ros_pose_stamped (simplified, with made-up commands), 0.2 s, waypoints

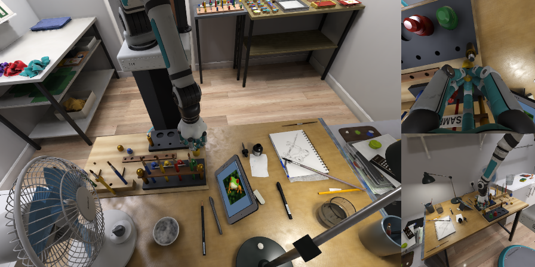R 510 205 76, 0 0 -100, 92 40 0, 11, tips 0 -14 146, 13 -4 147, 8 10 147, -8 11 147, -13 -4 146. Base. Camera 964 244 668, -65 -2 -76, 6 100 -7
pose: {position: {x: 0.5104, y: 0.2050, z: 0.0755}, orientation: {x: -0.547, y: -0.837, z: 0.000, w: 0.002}}
gripper: {position: 0.0106}
thumb: {thumb_x: 0.0000, thumb_y: -0.0138, thumb_z: 0.1462}
index: {index_x: 0.0128, index_y: -0.0042, index_z: 0.1466}
middle: {middle_x: 0.0080, middle_y: 0.0102, middle_z: 0.1467}
ring: {ring_x: -0.0078, ring_y: 0.0106, ring_z: 0.1467}
little: {little_x: -0.0131, little_y: -0.0042, little_z: 0.1465}
base: {forward: 0.0000, left: 0.0000, turn_left: 0.000}

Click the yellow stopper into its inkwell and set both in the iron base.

pose: {position: {x: 0.5104, y: 0.2057, z: 0.0714}, orientation: {x: -0.547, y: -0.837, z: 0.000, w: 0.002}}
gripper: {position: 0.0109}
thumb: {thumb_x: 0.0000, thumb_y: 0.0069, thumb_z: 0.1323}
index: {index_x: -0.0152, index_y: 0.0066, index_z: 0.1246}
middle: {middle_x: -0.0102, middle_y: -0.0139, middle_z: 0.1239}
ring: {ring_x: 0.0101, ring_y: -0.0143, ring_z: 0.1248}
little: {little_x: 0.0148, little_y: 0.0049, little_z: 0.1256}
base: {forward: -0.0001, left: 0.0001, turn_left: 0.000}
